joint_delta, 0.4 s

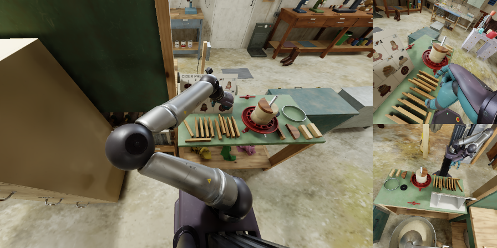R joints -74 52 -97 111 30 47 64, 500 -51 284, 30 3 -95, 8 -100 0, 43, tips 15 7 124, 15 87 125, 6 43 74, -10 40 66, -21 39 60. Torso joints 696. Base. Camera 15 153 772, 59 -2 -81, -3 -100 0

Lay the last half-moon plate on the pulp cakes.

R683386571565497331347501t500500500i500500500m500500500l500500500 B500500500
